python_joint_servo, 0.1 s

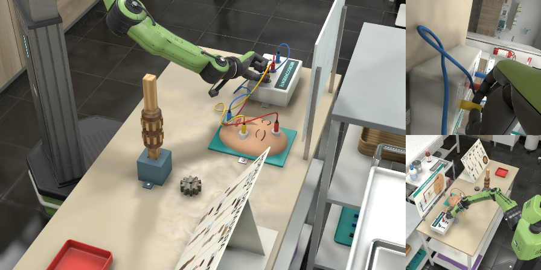R joints -23 67 66 36 -11, 450 -602 79, 80 -43 -41, 48 88 3, 0, tips 16 36 106, 18 57 108, 7 45 63, -10 43 56. Torso joints 711. Base. Camera -427 -1933 1155, 34 69 -64, 90 -43 0
arm.servo_j([-0.402, 1.162, 1.145, 0.628, -0.187])
arm.gripper.move(0.000)
arm.move_thumb(0.016, 0.036, 0.106)
arm.move_index(0.018, 0.057, 0.108)
arm.move_middle(0.007, 0.045, 0.063)
arm.move_ring(-0.010, 0.043, 0.056)
torso.move(0.711)
base.move(0.000, 0.000, 0.000)

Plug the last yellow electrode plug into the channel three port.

arm.servo_j([-0.403, 1.163, 1.144, 0.630, -0.186])
arm.gripper.move(0.004)
arm.move_thumb(0.018, 0.029, 0.108)
arm.move_index(0.017, 0.065, 0.107)
arm.move_middle(0.007, 0.043, 0.070)
arm.move_ring(-0.010, 0.041, 0.065)
